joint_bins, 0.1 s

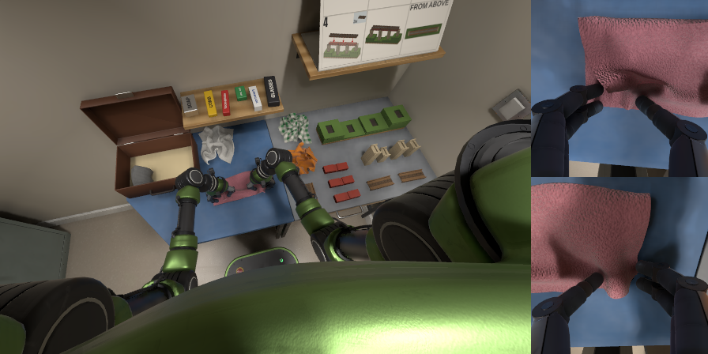R joints -10 0 84 40 -80 92, 448 -82 26, 0 0 -100, 5 -100 0, 39, tips 0 -29 146, 12 28 147, -12 28 147. L joints -9 -2 87 40 -78 96, 443 94 31, 0 -1 -100, 5 -100 1, 39, tips 0 28 146, 12 -27 147, -12 -27 147. Torso joints 756. Base. Camera 91 -14 939, 40 -10 -91, -24 -97 0

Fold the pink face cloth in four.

128 128 128 128 128 128 94 128 128 128 128 128 128 128 128 128 128 128 128 128 128 128 92 128 128 128 128 128 128 128 128 128 128 128 128 128
